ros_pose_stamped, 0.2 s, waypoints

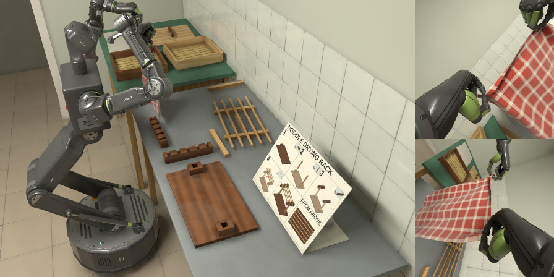R 351 -55 458, 58 0 -82, 20 97 14, 0, tips 17 35 106, 20 49 107, 7 45 63, -10 43 56, -22 42 51. L 347 221 467, 54 -10 -84, -74 42 -53, 0, tips 17 -37 106, 19 -51 108, 6 -45 63, -10 -43 56, -22 -42 51. Base. Camera 61 -1750 1166, 24 77 -59, 95 -32 -3
right_pose: {position: {x: 0.3507, y: -0.0546, z: 0.4583}, orientation: {x: 0.119, y: 0.946, z: 0.037, w: 0.300}}
right_gripper: {position: 0.0000}
right_thumb: {thumb_x: 0.0173, thumb_y: 0.0349, thumb_z: 0.1063}
right_index: {index_x: 0.0196, index_y: 0.0490, index_z: 0.1067}
right_middle: {middle_x: 0.0066, middle_y: 0.0451, middle_z: 0.0630}
right_ring: {ring_x: -0.0102, ring_y: 0.0426, ring_z: 0.0557}
right_little: {little_x: -0.0220, little_y: 0.0419, little_z: 0.0507}
left_pose: {position: {x: 0.3473, y: 0.2213, z: 0.4670}, orientation: {x: -0.503, y: 0.815, z: -0.194, w: 0.211}}
left_gripper: {position: 0.0000}
left_thumb: {thumb_x: 0.0171, thumb_y: -0.0370, thumb_z: 0.1063}
left_index: {index_x: 0.0192, index_y: -0.0513, index_z: 0.1081}
left_middle: {middle_x: 0.0064, middle_y: -0.0448, middle_z: 0.0626}
left_ring: {ring_x: -0.0100, ring_y: -0.0426, ring_z: 0.0559}
left_little: {little_x: -0.0218, little_y: -0.0416, little_z: 0.0510}
base: {forward: 0.0000, left: 0.0000, turn_left: 0.000}

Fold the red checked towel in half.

right_pose: {position: {x: 0.3500, y: -0.0556, z: 0.4570}, orientation: {x: 0.125, y: 0.946, z: 0.035, w: 0.296}}
right_thumb: {thumb_x: 0.0188, thumb_y: 0.0429, thumb_z: 0.1022}
right_index: {index_x: 0.0215, index_y: 0.0413, index_z: 0.1020}
right_middle: {middle_x: 0.0065, middle_y: 0.0452, middle_z: 0.0630}
right_ring: {ring_x: -0.0103, ring_y: 0.0428, ring_z: 0.0555}
right_little: {little_x: -0.0216, little_y: 0.0419, little_z: 0.0506}
left_pose: {position: {x: 0.3482, y: 0.2220, z: 0.4669}, orientation: {x: -0.504, y: 0.815, z: -0.193, w: 0.210}}
left_gripper: {position: 0.0009}
left_thumb: {thumb_x: 0.0184, thumb_y: -0.0455, thumb_z: 0.1023}
left_index: {index_x: 0.0212, index_y: -0.0426, index_z: 0.1028}
left_middle: {middle_x: 0.0064, middle_y: -0.0445, middle_z: 0.0632}
left_ring: {ring_x: -0.0101, ring_y: -0.0428, ring_z: 0.0555}
left_little: {little_x: -0.0212, little_y: -0.0409, little_z: 0.0512}
base: {forward: -0.0004, left: 0.0003, turn_left: 0.000}
